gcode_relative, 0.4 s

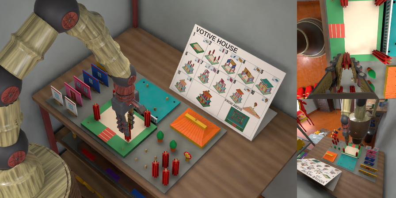R 472 -57 116, 0 0 -100, 100 -6 0, 21. Base. Camera -306 -777 1461, 52 41 -75, 62 -78 0

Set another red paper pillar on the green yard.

G91 G1 X0.1 Y0.2 Z-17.3 A0.0 B0.0 C0.0 S18.6
